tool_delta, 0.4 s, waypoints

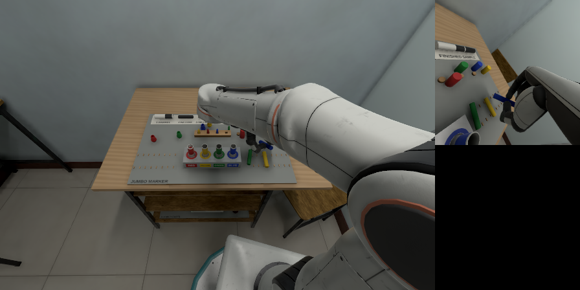R 177 520 414, 29 94 -16, 87 -19 45, 0, tips 24 52 154, 26 81 156, 9 63 95, -14 58 86, -31 57 78. Camera 1435, 0 78 63, 100 0 0

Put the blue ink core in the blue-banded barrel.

R506480460475468469500t500502499i500497498m500500500r500500500l501500500
